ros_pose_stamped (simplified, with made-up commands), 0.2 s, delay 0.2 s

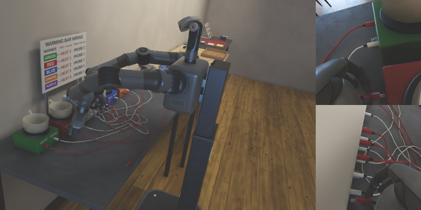R 555 111 91, 35 29 -89, -32 -85 -41, 0, tips 17 33 108, 25 54 109, 6 45 63, -14 43 56. L 559 295 29, 34 -28 -90, 33 -86 39, 0, tips 16 -34 108, 25 -55 109, 6 -45 63, -14 -43 57. Base. Camera -207 1378 827, 25 -88 -41, -93 -33 13
right_pose: {position: {x: 0.5550, y: 0.1109, z: 0.0912}, orientation: {x: -0.952, y: 0.198, z: -0.145, w: 0.185}}
right_gripper: {position: 0.0003}
right_thumb: {thumb_x: 0.0173, thumb_y: 0.0330, thumb_z: 0.1077}
right_index: {index_x: 0.0246, index_y: 0.0543, index_z: 0.1091}
right_middle: {middle_x: 0.0056, middle_y: 0.0452, middle_z: 0.0631}
right_ring: {ring_x: -0.0136, ring_y: 0.0427, ring_z: 0.0562}
left_pose: {position: {x: 0.5588, y: 0.2945, z: 0.0286}, orientation: {x: 0.955, y: 0.197, z: 0.139, w: 0.175}}
left_gripper: {position: 0.0000}
left_thumb: {thumb_x: 0.0164, thumb_y: -0.0341, thumb_z: 0.1076}
left_index: {index_x: 0.0247, index_y: -0.0551, index_z: 0.1091}
left_middle: {middle_x: 0.0056, middle_y: -0.0450, middle_z: 0.0634}
left_ring: {ring_x: -0.0136, ring_y: -0.0429, ring_z: 0.0567}
base: {forward: 0.0000, left: 0.0000, turn_left: 0.000}

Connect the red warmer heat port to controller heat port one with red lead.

right_pose: {position: {x: 0.5582, y: 0.1106, z: 0.0914}, orientation: {x: -0.953, y: 0.181, z: -0.148, w: 0.193}}
right_gripper: {position: 0.0000}
right_thumb: {thumb_x: 0.0220, thumb_y: 0.0453, thumb_z: 0.1018}
right_index: {index_x: 0.0235, index_y: 0.0427, index_z: 0.1009}
right_middle: {middle_x: 0.0056, middle_y: 0.0452, middle_z: 0.0632}
right_ring: {ring_x: -0.0136, ring_y: 0.0426, ring_z: 0.0562}
left_pose: {position: {x: 0.5625, y: 0.2941, z: 0.0280}, orientation: {x: 0.955, y: 0.192, z: 0.139, w: 0.176}}
left_thumb: {thumb_x: 0.0204, thumb_y: -0.0461, thumb_z: 0.1018}
left_index: {index_x: 0.0236, index_y: -0.0440, index_z: 0.1013}
left_middle: {middle_x: 0.0056, middle_y: -0.0450, middle_z: 0.0635}
left_ring: {ring_x: -0.0136, ring_y: -0.0429, ring_z: 0.0568}
